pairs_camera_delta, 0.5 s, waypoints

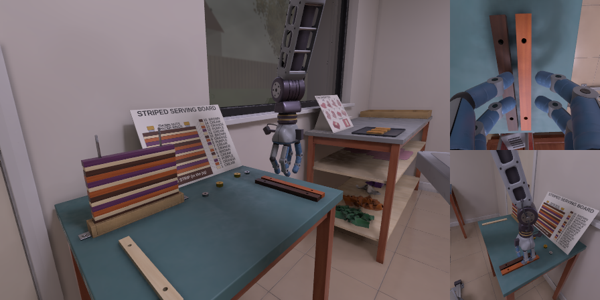R 200 63 718, 5 97 22, 74 -18 65, 26, tips 19 -21 146, 18 21 147, -18 21 147, -18 -21 146. Base. Camera 1132, -4 -97 -23

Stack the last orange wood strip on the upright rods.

position x=+27 y=+20 z=-18 rotation rx=-0.2 ry=-1.0 rz=+0.1 grip=+1 thumb thumb_x=+0 thumb_y=+0 thumb_z=+0 index index_x=+0 index_y=+0 index_z=+0 middle middle_x=+0 middle_y=+0 middle_z=+0 ring ring_x=+0 ring_y=+0 ring_z=+0 | base forward=+0 left=+0 turn_left=+0.0
